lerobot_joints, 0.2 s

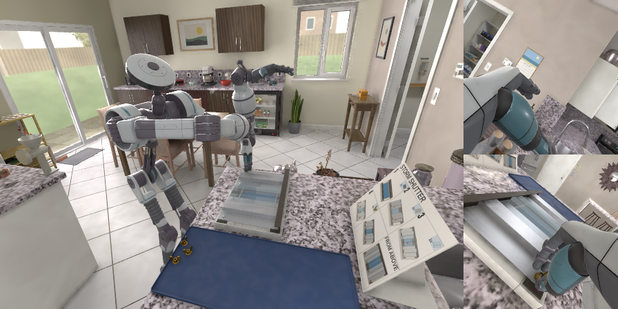R joints 119 -11 -106 95 83 -115 163, 537 221 67, 6 -11 -99, 51 -85 12, 12, tips 14 40 154, 33 69 154, 11 76 157. L joints 72 33 8 135 17 -95 83, 654 376 563, 90 -35 -24, -42 -85 -32, 119, tips 21 14 152, 30 -130 154, 6 -130 154. Torso joints 480. Base. Camera 1141 -798 731, -52 74 -44, 83 56 -5
{"right_j1.pos": 119.0, "right_j2.pos": -11.1, "right_j3.pos": -106.0, "right_j4.pos": 95.3, "right_j5.pos": 82.8, "right_j6.pos": -114.7, "right_j7.pos": 163.3, "right_grip.pos": 10, "right_thumb_x.pos": 13.7, "right_thumb_y.pos": 39.8, "right_thumb_z.pos": 153.6, "right_index_x.pos": 33.0, "right_index_y.pos": 69.1, "right_index_z.pos": 154.1, "right_middle_x.pos": 11.1, "right_middle_y.pos": 75.6, "right_middle_z.pos": 157.0, "left_j1.pos": 72.1, "left_j2.pos": 33.2, "left_j3.pos": 8.1, "left_j4.pos": 134.7, "left_j5.pos": 17.4, "left_j6.pos": -95.2, "left_j7.pos": 82.8, "left_grip.pos": 100, "left_thumb_x.pos": 21.4, "left_thumb_y.pos": 13.5, "left_thumb_z.pos": 151.9, "left_index_x.pos": 29.9, "left_index_y.pos": -129.6, "left_index_z.pos": 153.6, "left_middle_x.pos": 5.8, "left_middle_y.pos": -130.1, "left_middle_z.pos": 154.5, "t1.pos": 480.1, "forward.pos": 0.0, "left.pos": 0.0, "turn_left.pos": 0.0}

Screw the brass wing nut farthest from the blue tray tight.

{"right_j1.pos": 114.5, "right_j2.pos": -4.1, "right_j3.pos": -101.0, "right_j4.pos": 104.4, "right_j5.pos": 68.5, "right_j6.pos": -110.7, "right_j7.pos": 145.3, "right_grip.pos": 12, "right_thumb_x.pos": 12.0, "right_thumb_y.pos": 38.0, "right_thumb_z.pos": 153.6, "right_index_x.pos": 33.0, "right_index_y.pos": 70.1, "right_index_z.pos": 154.1, "right_middle_x.pos": 11.1, "right_middle_y.pos": 76.9, "right_middle_z.pos": 157.1, "left_j1.pos": 72.0, "left_j2.pos": 33.2, "left_j3.pos": 8.1, "left_j4.pos": 134.6, "left_j5.pos": 17.3, "left_j6.pos": -95.1, "left_j7.pos": 82.8, "left_grip.pos": 100, "left_thumb_x.pos": 21.3, "left_thumb_y.pos": 13.5, "left_thumb_z.pos": 151.9, "left_index_x.pos": 29.9, "left_index_y.pos": -129.5, "left_index_z.pos": 153.6, "left_middle_x.pos": 5.8, "left_middle_y.pos": -130.0, "left_middle_z.pos": 154.5, "t1.pos": 480.5, "forward.pos": 0.0, "left.pos": 0.0, "turn_left.pos": 0.0}
